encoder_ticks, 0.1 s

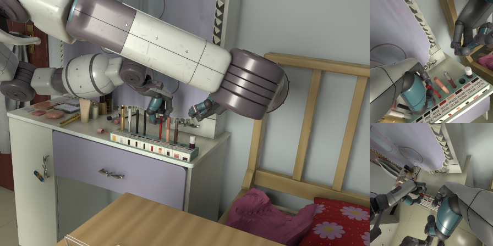R joints 68 64 -59 88 125 -72 12, 602 -307 169, -65 64 -42, 75 44 -50, 15, tips 24 33 134, 26 83 135, 9 54 92. L joints 66 11 -70 104 7 -94 70, 640 -170 96, 7 -1 -100, -100 1 -7, 0, tips 23 -44 132, 27 -70 134, 8 -56 78. Torso joints 488. Base. Camera -440 -879 551, 82 46 -33, 51 -86 8
2822,2778,1373,3045,3465,1231,2189,15,24,33,134,26,83,135,9,54,92,2796,2173,1255,3232,2123,978,2847,0,23,-44,132,27,-70,134,8,-56,78,488,0,0,2048

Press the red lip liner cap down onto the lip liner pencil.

2823,2779,1373,3047,3465,1231,2190,15,24,33,134,26,83,135,9,54,92,2794,2174,1254,3232,2120,977,2846,0,23,-43,132,27,-71,134,8,-56,78,487,0,0,2048
